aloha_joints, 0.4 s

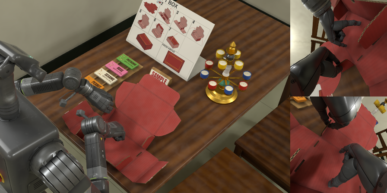R joints 20 5 -50 106 -12 -88 49, 410 17 14, 2 1 -100, 100 2 2, 70, tips 14 -14 122, 16 100 125, 6 43 74, -10 40 66, -22 39 60. L joints 27 36 -36 110 52 -59 -56, 474 119 72, 53 3 -85, -6 100 0, 0, tips 15 -41 124, 17 -53 125, 6 -45 63, -10 -42 56, -22 -42 51. Torso joints 288. Base. Camera -335 -858 1468, 51 48 -72, 72 -69 5
[0.471, 0.628, -0.628, 1.922, 0.915, -1.027, -0.985, 0.00, 0.015, -0.041, 0.124, 0.017, -0.053, 0.125, 0.006, -0.045, 0.063, -0.010, -0.042, 0.056, -0.022, -0.042, 0.051, 0.346, 0.080, -0.870, 1.843, -0.213, -1.530, 0.850, 0.73, 0.014, -0.014, 0.122, 0.016, 0.100, 0.125, 0.006, 0.043, 0.074, -0.010, 0.040, 0.066, -0.022, 0.039, 0.060, 0.288, 0.000, 0.000, 0.000]

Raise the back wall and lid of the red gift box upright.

[0.240, 0.682, -0.619, 2.089, 0.650, -0.808, -0.982, 0.00, 0.019, -0.073, 0.107, 0.023, -0.023, 0.107, 0.006, -0.045, 0.063, -0.011, -0.042, 0.056, -0.021, -0.042, 0.051, 0.343, 0.082, -0.868, 1.819, -0.205, -1.526, 0.850, 0.56, 0.017, -0.008, 0.123, 0.015, 0.092, 0.126, 0.006, 0.043, 0.075, -0.010, 0.040, 0.066, -0.021, 0.039, 0.060, 0.287, 0.000, 0.000, 0.000]
